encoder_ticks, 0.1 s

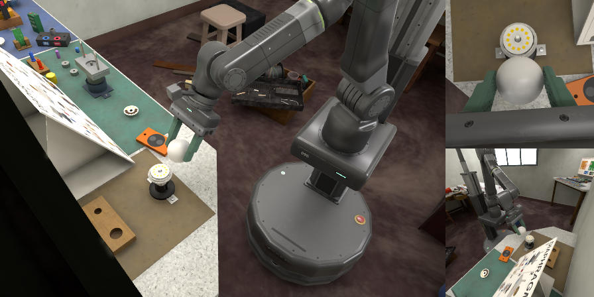R joints 25 29 88 15 35 -28, 559 -264 114, 50 -7 -86, -12 -99 1, 56. Torso joints 352. Camera 936 111 705, -56 -37 -74, -61 79 7
2331,2379,3050,2220,2441,1726,56,352

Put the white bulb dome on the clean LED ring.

2308,2415,2987,2170,2457,1815,52,352
